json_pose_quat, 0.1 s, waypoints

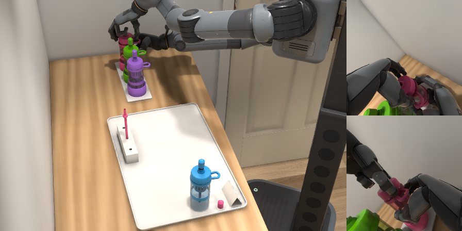R 720 -33 89, 51 82 -25, 85 -53 0, 50, tips 17 12 123, 26 78 125, 6 78 124, -14 43 57. L 723 -30 150, 0 0 -100, -95 -31 0, 61, tips 17 -8 124, 27 -85 125, 6 -85 125, -13 -40 65. Camera -85 1511 1183, 28 -72 -64, -93 -37 0
{"right": {"position": [0.720, -0.033, 0.089], "rotation": [0.297, -0.691, -0.383, -0.536], "gripper": 0.050, "thumb": [0.017, 0.012, 0.123], "index": [0.026, 0.078, 0.125], "middle": [0.006, 0.078, 0.124], "ring": [-0.014, 0.043, 0.057]}, "left": {"position": [0.723, -0.030, 0.150], "rotation": [0.000, -0.808, 0.589, -0.001], "gripper": 0.061, "thumb": [0.017, -0.008, 0.124], "index": [0.027, -0.085, 0.125], "middle": [0.006, -0.085, 0.125], "ring": [-0.013, -0.040, 0.065]}}

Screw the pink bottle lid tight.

{"right": {"position": [0.720, -0.033, 0.088], "rotation": [0.297, -0.692, -0.382, -0.536], "gripper": 0.036, "thumb": [0.019, 0.042, 0.117], "index": [0.025, 0.063, 0.122], "middle": [0.006, 0.062, 0.120], "ring": [-0.013, 0.043, 0.057]}, "left": {"position": [0.722, -0.031, 0.150], "rotation": [0.001, -0.836, 0.548, 0.002], "gripper": 0.052, "thumb": [0.017, -0.013, 0.124], "index": [0.027, -0.081, 0.125], "middle": [0.006, -0.080, 0.125], "ring": [-0.013, -0.040, 0.066]}}
